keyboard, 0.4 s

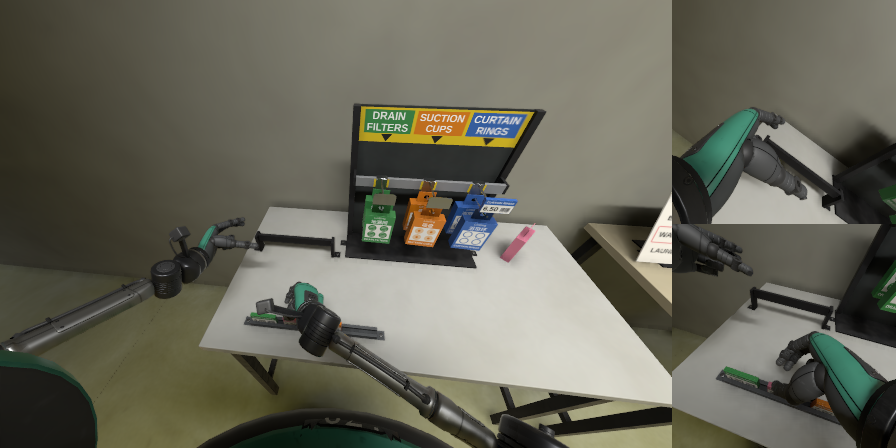R -123 564 275, -49 87 7, 12 -1 99, 23, tips 15 27 125, 24 66 126, 6 66 125, -10 41 66, -21 39 59. L -258 464 450, 76 38 52, 57 -1 -82, 96, tips 15 12 123, 24 -105 125, 6 -107 125, -10 -40 66, -21 -39 59. Base. Head 6 43. Camera 653, 0 69 73, 100 0 0

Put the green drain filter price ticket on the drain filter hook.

R> a31 f16 s11
